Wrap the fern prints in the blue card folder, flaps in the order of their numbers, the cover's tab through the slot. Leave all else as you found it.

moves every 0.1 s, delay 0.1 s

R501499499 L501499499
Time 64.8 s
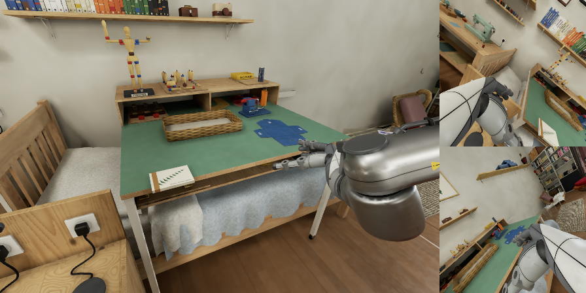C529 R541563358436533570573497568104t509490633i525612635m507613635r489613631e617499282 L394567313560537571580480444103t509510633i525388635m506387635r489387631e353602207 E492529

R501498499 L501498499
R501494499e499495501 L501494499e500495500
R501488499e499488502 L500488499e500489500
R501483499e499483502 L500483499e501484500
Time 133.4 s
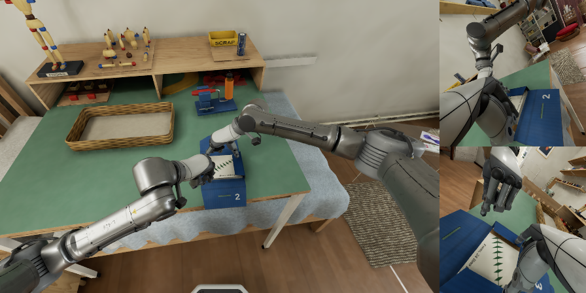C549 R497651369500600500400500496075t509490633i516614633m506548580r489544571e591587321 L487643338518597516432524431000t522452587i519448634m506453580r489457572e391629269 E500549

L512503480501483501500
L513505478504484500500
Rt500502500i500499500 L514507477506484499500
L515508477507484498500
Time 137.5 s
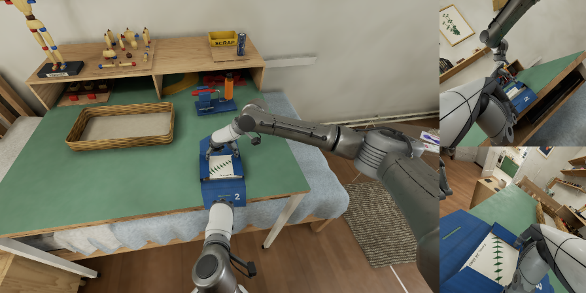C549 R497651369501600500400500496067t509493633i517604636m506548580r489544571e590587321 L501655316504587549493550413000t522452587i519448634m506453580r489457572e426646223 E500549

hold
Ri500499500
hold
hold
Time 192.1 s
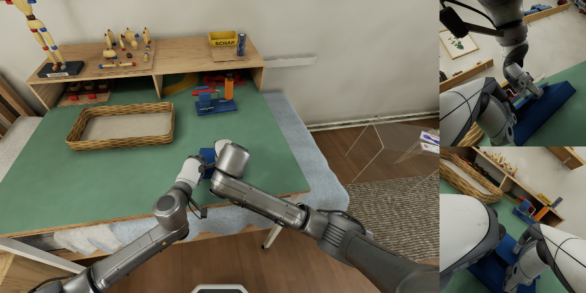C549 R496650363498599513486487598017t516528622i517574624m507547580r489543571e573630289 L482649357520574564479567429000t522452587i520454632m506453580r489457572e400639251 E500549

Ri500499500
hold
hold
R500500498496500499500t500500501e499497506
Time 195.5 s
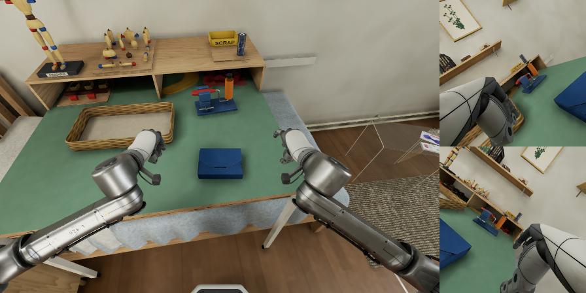C549 R547629363491587549484450585050t511506634i516596636m507547580r489543571e616623258 L446629362508587549485550415000t522452587i519448634m506453580r489457572e371617261 E500549

hold
hold
hold
hold
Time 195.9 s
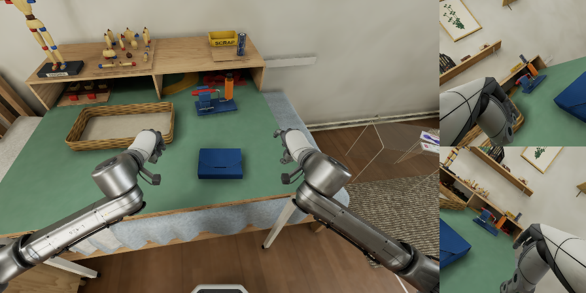C549 R547629363491587549484450585050t511506634i516596636m507547580r489543571e616623258 L446629362508587549485550415000t522452587i519448634m506453580r489457572e371617261 E500549

hold
hold
hold
hold
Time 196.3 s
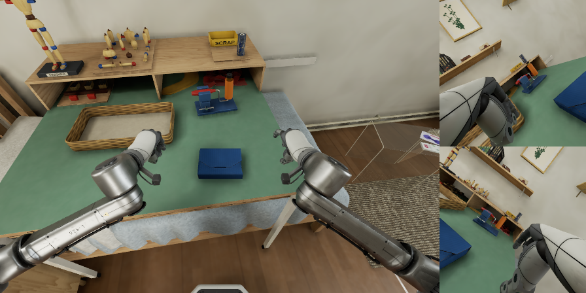C549 R547629363491587549484450585050t511506634i516596636m507547580r489543571e616623258 L446629362508587549485550415000t522452587i519448634m506453580r489457572e371617261 E500549

done
